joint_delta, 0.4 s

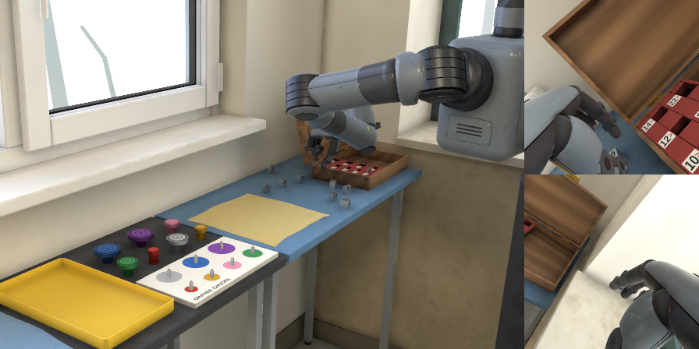R joints -38 55 57 136 79 -82 7, 350 -495 264, 0 0 -100, 100 0 0, 96, tips 17 -13 122, 29 106 123, 6 107 125, -18 107 121. L joints 71 33 -97 102 12 -70 106, 579 -60 74, 27 -2 -96, -96 11 -27, 12, tips 17 -27 124, 25 -66 125, 6 -44 75, -13 -40 66. Torso joints 608. Base. Camera -543 1459 618, 63 -71 -30, -74 -67 3

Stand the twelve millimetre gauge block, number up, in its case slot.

L528555447458429657411502t500501500i500499500m500500500r500500500 B500500500
